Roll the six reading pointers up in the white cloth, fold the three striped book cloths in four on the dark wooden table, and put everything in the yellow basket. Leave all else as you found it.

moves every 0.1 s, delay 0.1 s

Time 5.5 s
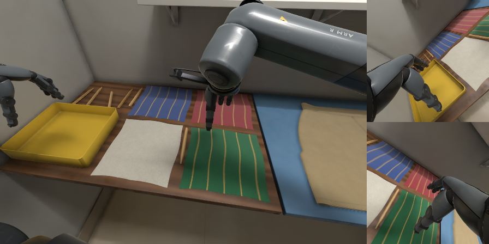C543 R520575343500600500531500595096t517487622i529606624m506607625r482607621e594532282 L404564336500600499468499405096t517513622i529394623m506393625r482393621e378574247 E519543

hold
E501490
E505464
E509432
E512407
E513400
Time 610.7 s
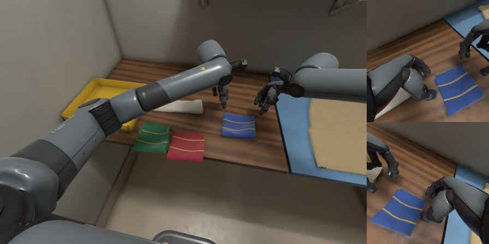C550 R573613364470594481519525595050t517514624i527580625m506580625r487540567e612525271 L537614374521592468483471406050t517487624i527420625m506420625r487460567e445578319 E511550

R507499485508499494500 L474497506505500503500t500506500i501495500m500495500
R507499485508499494500 L473498506505500503500t500501500i500499500m500499500
R506499484508500494500 L474498506505501504500t500506500i501494500m500494500
R505499484508500494500 L475498506506500504500t500502500i500499500m500499500
R504500485507499495500 L476499505505500503500t500506500i501494500m500494500
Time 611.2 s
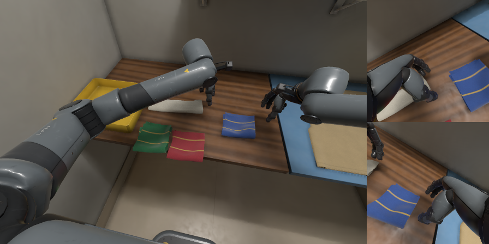C550 R577612356481598496520508598059t517509624i527585625m506585625r487540567e619525259 L523612378515596477484479403059t516491624i527415625m506415625r487460567e435578318 E511550

R503501486508499495500 L477501505504500503500t500503500i500499500m500499500
R503501486508500494500 L477501506505499503500t500506500i501494500m500493500e482496497
R503502486508501495500 L477503505505499503500i500497500m500498500
R502503485509501495500 L477503505504499503500t500506500i501494500m500493500
R502504485509501495500 L477503505504499503500t500505500i500496500m500498500
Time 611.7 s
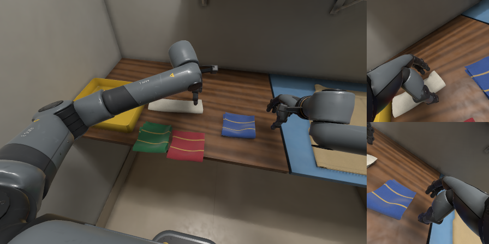C550 R580613349492599513520489597059t517509624i527585625m506585625r487540567e624530248 L508612381509599487486489402074t516499624i528408625m506409625r487460567e423577315 E511550

R501505485508500495500 L477504506504499503500t501506500i501494500m500493500
R501505485508500495500 L477505506505499503500t501506500i501494500m500493500
R501506486508500495500 L477506505505499503500
R500506487508501495500 L479506505504499503500
R499505488507501496500 L483505505503499503500
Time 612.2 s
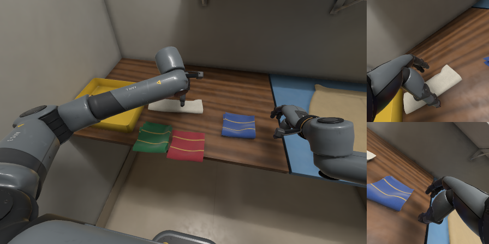C550 R580615342501596527519473594059t517509624i527585625m506585625r487540567e626534242 L497615384504600495488496401091t517507624i528400625m506400625r487460567e416578311 E511550

R499504490505500497500 L485505504502499502500
R499504493504500497500 L489504502502500501500
R499503495e500499501 L492503501502500501500
R499501497501500499500 L496502501
hold
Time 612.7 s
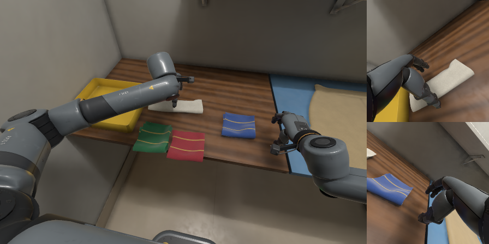C550 R580617337507593536518463591059t517509624i527585625m506585625r487540567e626536240 L489617386500600500489500401092t517507624i528400625m506399625r487460567e412578309 E511550

hold
L500499500
hold
hold
L499503501
L499506501
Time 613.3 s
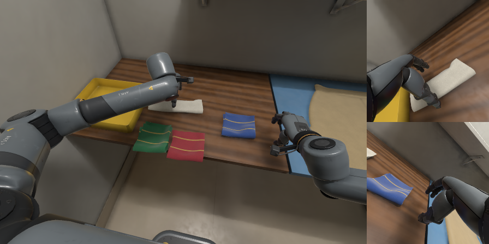C550 R580617337507593537518463591059t517509624i527585625m506585625r487540567e626535240 L489617386500600500489500401092t517507624i528400625m506399625r487460567e412578309 E511550

L498509501
L498512502500499500500
L498514502
L499515501e499502498
L499515501
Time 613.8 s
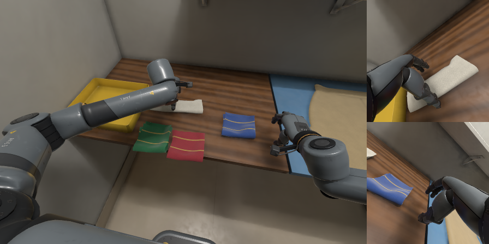C550 R580617337507593537518463591059t517509624i527585625m506585625r487540567e626535240 L488623387500600500490500400092t517507624i528400625m506399625r487460567e412580308 E511550

L500514500
L500515499
L500513500
L500511500
L500507500
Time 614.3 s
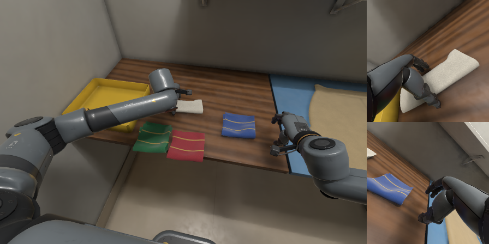C550 R580617337507593537518463591059t517509624i527585625m506585625r487540567e626535240 L488631387500600500490500400092t517507624i528400625m506399625r487460567e412582307 E511550

L500503500
L500501500
hold
hold
Lt500497500i500502500m500502500
Lt500495500i500504500m500504500
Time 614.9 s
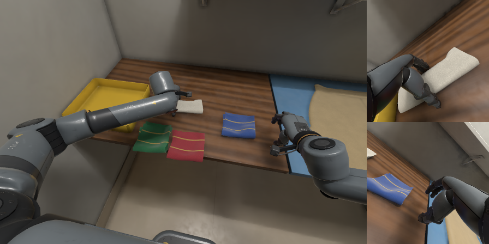C550 R580617337507593537518463591059t517509624i527585625m506585625r487540567e626535240 L488632387500600500490500400091t517507624i528400625m506399625r487460567e413583307 E511550

Lm500504500
Lt500496500i500503500m500505500
Lt500496500i500503500m500505500
Lt500495500i500503500m500505500
Li500503500m500505500
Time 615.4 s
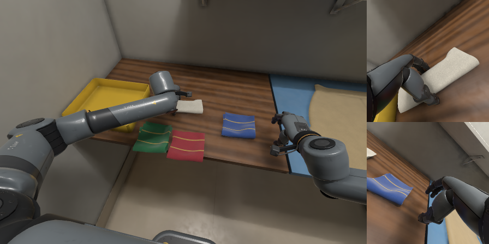C550 R580617337507593537518463591059t517509624i527585625m506585625r487540567e626535240 L488632387500600500490500400078t517500624i528406625m506406625r487460567e413583307 E511550

Lt499496500i500503500m500505500
Lt499496500m500505500
Lt500496500i500503500m500505500
Lt500496500m500505500
Lt500496500i500503500m500505500
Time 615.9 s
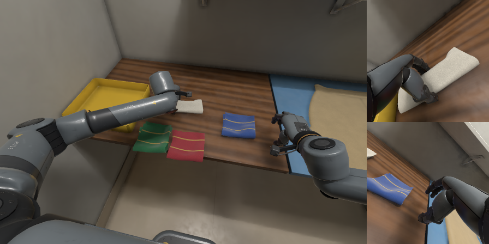C550 R580617337507593537518463591059t517509624i527585625m506585625r487540567e626535240 L488632387500600500490500400066t517494624i528410625m506413625r487460567e413583307 E511550

Lt500496500i500503500m500505500
Lt500496500m500505500
Lt500496500i500503500m500505500
Li500503500m500505500
Lt500496500m500506500
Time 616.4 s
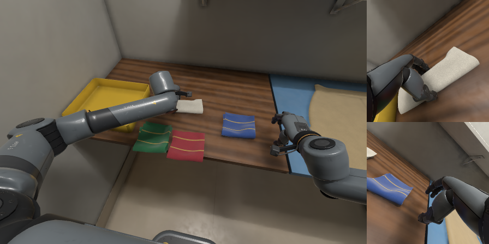C550 R580617337507593537518463591059t517509624i527585625m506585625r487540567e626535240 L488632387500600500490500400056t517489624i527414625m506420625r487460567e413583307 E511550

Li500503500m500506500
Lt500496500i500503500m500506500
Lt500496500i500503500m500506500
Li500504500m500506500
Lt500496500i500504500m500507499
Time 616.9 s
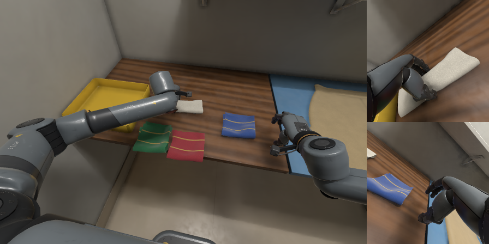C550 R580617337507593537518463591059t517509624i527585625m506585625r487540567e626535240 L488632387500600500490500400049t517487624i527418625m506425626r487460567e413583307 E511550

Lt500495500i500505500m500502499
Lt500499500i500505500
Li499506500
Li499506499m500502499
Li499507499
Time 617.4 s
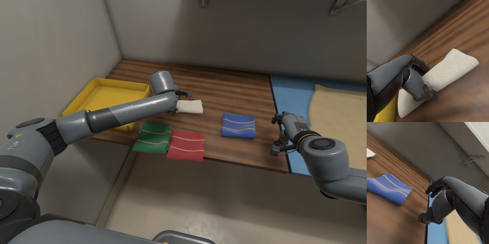C550 R580617337507593537518463591059t517509624i527585625m506585625r487540567e626535240 L488632387500600500490500400046t517487624i526424625m506426625r487460567e413583307 E511550

Li499507500
Li499505500
Lt500498500i500503500
Lt500493499i500503499m500503499r500500499
Lt501489499i500505499m500504499r500500497
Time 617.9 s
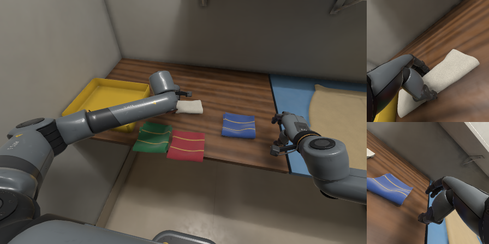C550 R580617337507593537518463591059t517509624i527585625m506585625r487540567e626535241 L488632387500600500490500400045t516489624i526427625m506427625r487460567e413583307 E511550

Lt501486499i499507499m500506499
Lt501487499r500500497
Lr500500497
Lt501491499m500504499r500500497
Lt501492499m500504499r500500497
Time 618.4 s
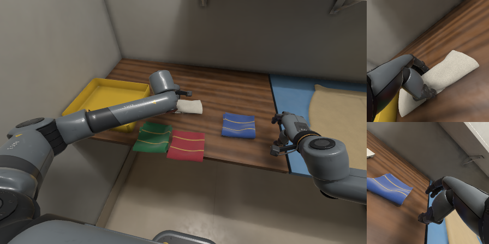C550 R580617337507593537518463591059t517509624i527585625m506585625r487540567e626535241 L488632387500600500490500400038t517484624i526430625m506430624r487460563e413583307 E511550

Lt501491499i500506499m500505499r500500497
Lt501489499r500499498
hold
Lt501487499i499507499m500506499r500499498
L499502500
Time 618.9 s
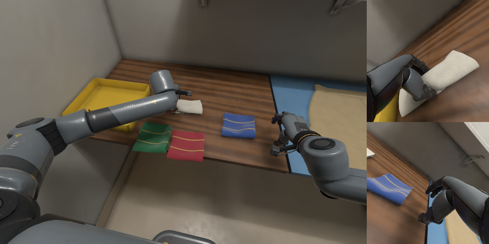C550 R580617337507593537518463591059t517509624i527585625m506585625r487540567e626535241 L488631387500600500490500400037t517484624i526431625m506431624r487459559e413583307 E511550

L499500500
L499499500t501486498i499508498m500506498r500499499
L500498500
L500496500i500505499m500504500
L500496500t500494499i500504499m500503500
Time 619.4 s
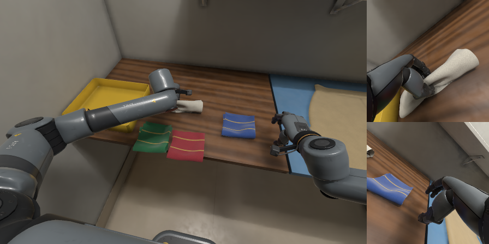C550 R580617337507593537518463591059t517509624i527585625m506585625r487540567e626535241 L488630387500600500490500400022t517475623i525436624m506436623r486457557e413582307 E511550

L500496500t500494499i500504499m500504500
L500495500t500493499i500504499m500504499
L500495500i500504500
L500495500t501494499i500504500m500503500r500500499
L500495500i500504500m500503500
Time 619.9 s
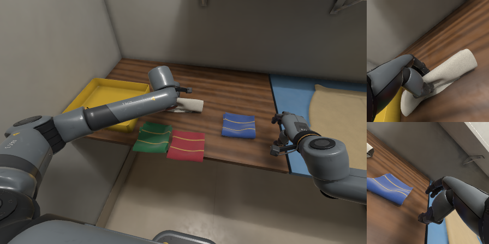C550 R580617337507593537518463591059t517509624i527585625m506585625r487540567e626535240 L488628387500600500490500400013t517470622i525440624m506440623r486457557e412582307 E511550

L500495500t501495499i500504499m500504499
Lt500494499i500505499m500504499
L500498500m500504499
Lt500493498i500505499
Lt501492498i500505499m500504499
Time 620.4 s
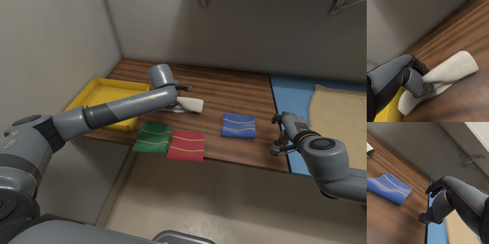C550 R580617337507593537518463591059t517509624i527585625m506585625r487540567e626535240 L488626387500600500490500400012t517470623i525442624m506442624r486457556e412581307 E511550

hold
Li500506498m500505498
Lt501491498
hold
hold
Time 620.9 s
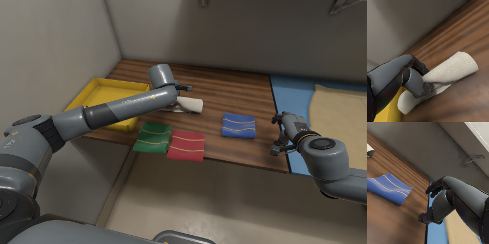C550 R580617337507593537518463591059t517509624i527585625m506585625r487540567e626535240 L488626387500600500490500400011t517470623i524442624m506442624r486457556e412581307 E511550

Lt500498500i500501500m500500501r500502510
Lt500493499i500502500m500502500r500502508
Lt501489498i500504499m500504499r500501504
Lt501489497i500506498m500505498r500500497
Lt501489497r500500497
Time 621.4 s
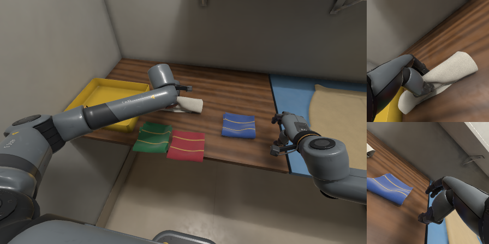C550 R580617337507593537518463591059t517509624i527585625m506585625r487540567e626535240 L488626387500600500490500400011t517470624i524442625m506442625r487459563e412581307 E511550

Lr500500497
Lt501488497m500505498r500499497
hold
Lr500499498
Lt500495500i500501500m500501500r500501508
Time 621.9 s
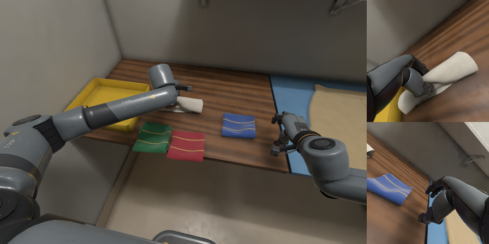C550 R580617337507593537518463591059t517509624i527585625m506585625r487540567e626535240 L488626387500600500490500400011t517470624i524442624m506443624r487458558e412581307 E511550

Lt501491498i500503499m500503499r500501507
Lt501487497i500506498m500505498r500500503
Lt501487496m500506497r500500497
Lr500500497
Lr500500497
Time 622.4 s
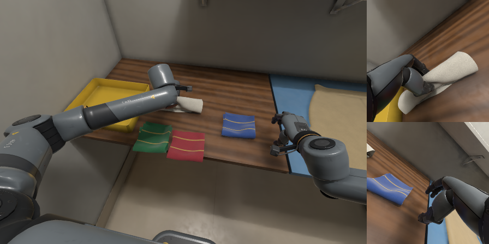C550 R580617337507593537518463591059t517509624i527585625m506585625r487540567e626535240 L488626387500600500490500400011t517470624i524442625m506443625r487459562e412581307 E511550

Lm500506498r500500497
hold
Lr500499498
Lr500499498
hold
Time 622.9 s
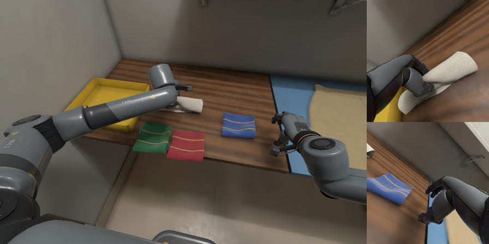C550 R580617337507593537518463591059t517509624i527585625m506585625r487540567e626535240 L488626387500600500490500400011t517470624i524442625m506443625r487458558e412581307 E511550

Lr500499499
hold
hold
hold
hold
hold
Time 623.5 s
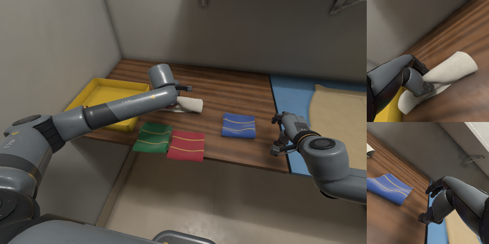C550 R580617337507593537518463591059t517509624i527585625m506585625r487540567e626535240 L488626387500600500490500400011t517470624i524442625m506443625r486458557e412581307 E511550

hold
hold
hold
hold
hold
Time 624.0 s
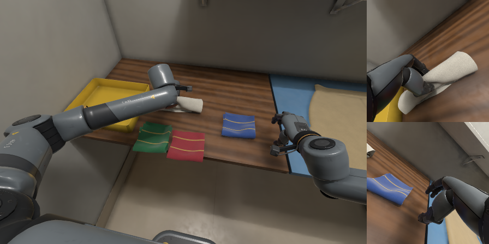C550 R580617337507593537518463591059t517509624i527585625m506585625r487540567e626535240 L488626387500600500490500400011t517470624i524442625m506443625r486458557e412581307 E511550

hold
hold
hold
hold
hold
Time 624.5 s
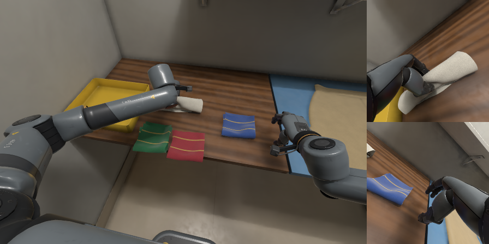C550 R580617337507593537518463591059t517509624i527585625m506585625r487540567e626535240 L488626387500600500490500400011t517470624i524442625m506443625r486458557e412581307 E511550

L499498500
L499497500
L500495500
L500493500
L500492500
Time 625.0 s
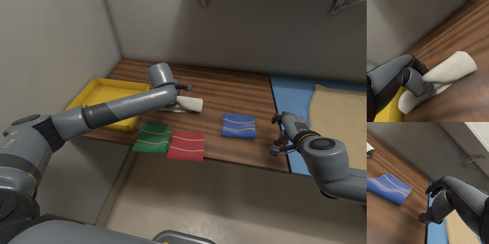C550 R580617337507593537518463591059t517509624i527585625m506585625r487540567e626535240 L488625387500600500490500400011t517470624i524442625m506443625r486458557e412581308 E511550

L500492499
L500492499
L500492500
L500493500
L500493500
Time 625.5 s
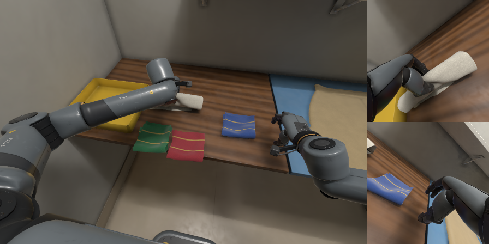C550 R580617337507593537518463591059t517509624i527585625m506585625r487540567e626535240 L488621387500600500490500400011t517470624i524442625m506443625r486458557e412579308 E511550

L500495500
L500496500
hold
hold
hold
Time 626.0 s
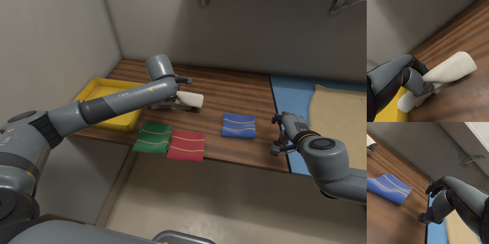C550 R580617337507593537518463591059t517509624i527585625m506585625r487540567e626535240 L488619387500600500490500400011t517470624i524442625m506443625r486458557e412579308 E511550

hold
hold
hold
hold
hold
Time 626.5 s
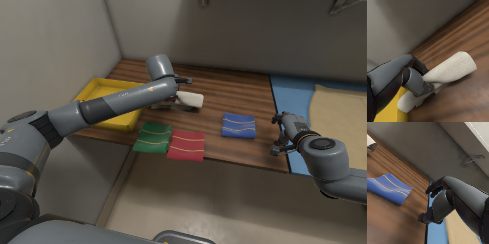C550 R580617337507593537518463591059t517509624i527585625m506585625r487540567e626535240 L488619387500600500490500400011t517470624i524442625m506443625r486458557e412579308 E511550

hold
hold
hold
hold
hold
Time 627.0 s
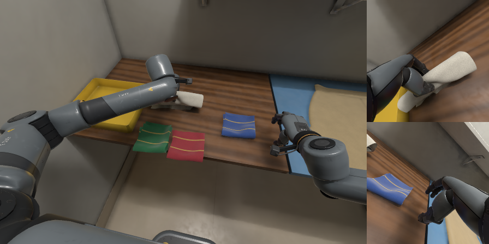C550 R580617337507593537518463591059t517509624i527585625m506585625r487540567e626535240 L488619387500600500490500400011t517470624i524442625m506443625r486458557e412579308 E511550

hold
hold
hold
hold
hold
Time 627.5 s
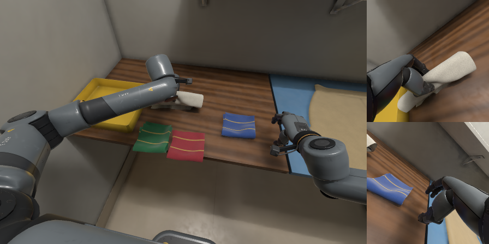C550 R580617337507593537518463591059t517509624i527585625m506585625r487540567e626535240 L488619387500600500490500400011t517470624i524442625m506443625r486458557e412579308 E511550

hold
hold
hold
hold
hold
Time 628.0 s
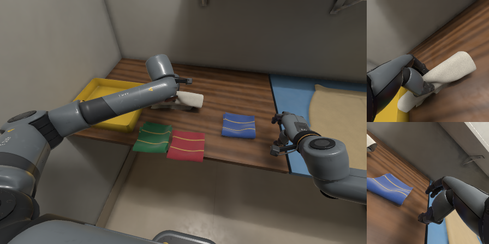C550 R580617337507593537518463591059t517509624i527585625m506585625r487540567e626535240 L488619387500600500490500400011t517470624i524442625m506443625r486458557e412579308 E511550

hold
hold
hold
hold
hold
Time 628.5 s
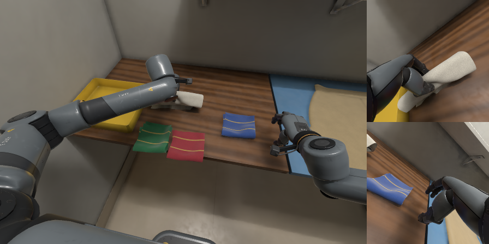C550 R580617337507593537518463591059t517509624i527585625m506585625r487540567e626535240 L488619387500600500490500400011t517470624i524442625m506443625r486458557e412579308 E511550

hold
hold
hold
hold
hold
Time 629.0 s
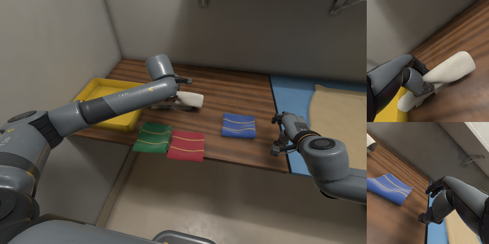C550 R580617337507593537518463591059t517509624i527585625m506585625r487540567e626535240 L488619387500600500490500400011t517470624i525442625m506443625r486458557e412579308 E511550

hold
hold
hold
hold
hold
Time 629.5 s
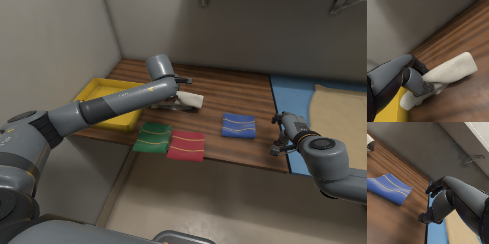C550 R580617337507593537518463591059t517509624i527585625m506585625r487540567e626535240 L488619387500600500490500400011t517470624i524442625m506443625r486458557e412579308 E511550

hold
hold
hold
hold
hold
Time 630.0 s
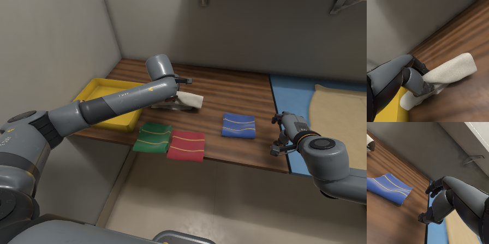C550 R580617337507593537518463591059t517509624i527585625m506585625r487540567e626535240 L488619387500600500490500400011t517470624i524442625m506443625r486458557e412579308 E511550

L500498499
L500495499
L500493500
L500491500
L499488499
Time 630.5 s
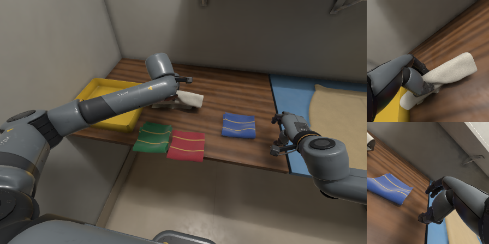C550 R580617337507593537518463591059t517509624i527585625m506585625r487540567e626535240 L488617387500600500490500400011t517470624i524442625m506442625r486458557e412578309 E511550

L499486499499501500500e498491503
L499485499e498490503
L498484499
L497483498499501501500
L495482498
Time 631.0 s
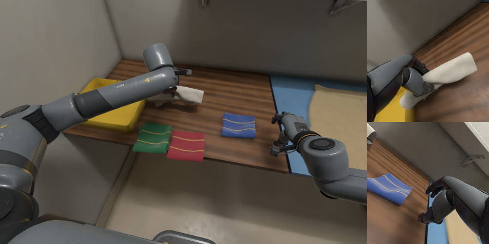C550 R580617337507593537518463591059t517509624i527585625m506585625r487540567e626536241 L487610386500600499490499401011t517470624i524442625m506442625r486458557e411575310 E511550

L492483497498501500500
L488483496497501500500
L486484496
L483486497498500501500
L483491496498501501500
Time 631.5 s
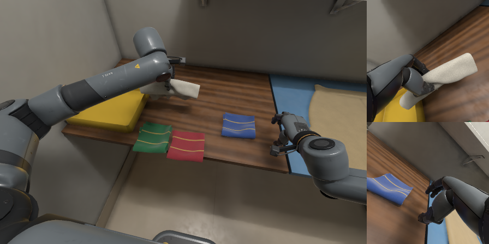C550 R580617337507593537518463591059t517509624i527585625m506585625r487540567e626536241 L482601385500600496488496401011t517470624i524442625m506442625r486458557e407570309 E511550

L484493497498501500500
L483496497498501500500
L483497497
L483499497499501501500
L483498498
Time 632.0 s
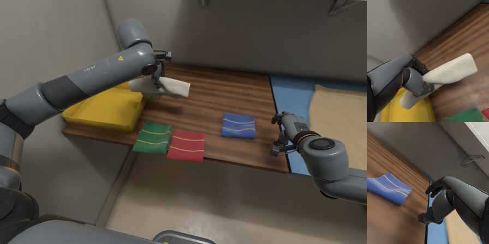C550 R580617337507593537518463591059t517509624i527585625m506585625r487540567e626536241 L473598383499600493487493401011t517470624i524442625m506443625r486458557e401568305 E511550

L482498497498500500500e488493491
L482498497e488492491
L482498498499501500500e488492490
L481499498
L480499498499501501500
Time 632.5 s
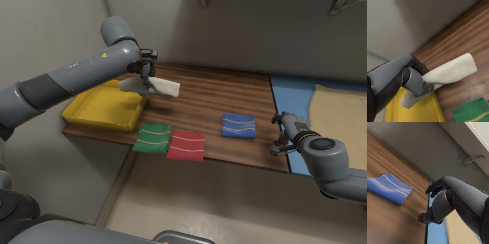C550 R580617337507593537518463591059t517509624i527585625m506585625r487540567e626535240 L463597381499600490486490402011t517470624i524442625m506443625r486458557e395564300 E511550

L480499498
L480499498499501500500
L480499498498501500500
L480500498
L480500498
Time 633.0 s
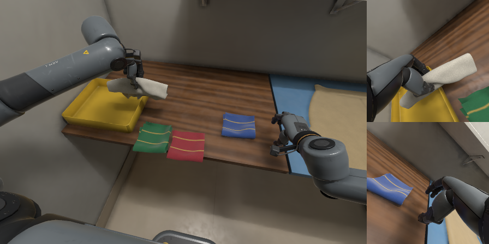C550 R580617337507593537518463591059t517509624i527585625m506585625r487540567e626536241 L452597380498599488484488402011t517470624i524442625m506443625r486458557e389561294 E511550

L483499498499500500500
L485499499
L488500499
L490500499499501501500
L493499500
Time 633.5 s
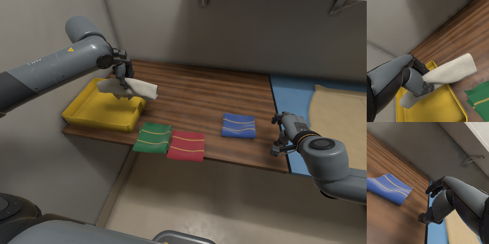C550 R580617337507593537518463591059t517509624i527585625m506585625r487540567e626536241 L443597379498599487484487402011t517470624i524442625m506443625r486458557e385557289 E511550

L494499500
hold
hold
hold
hold
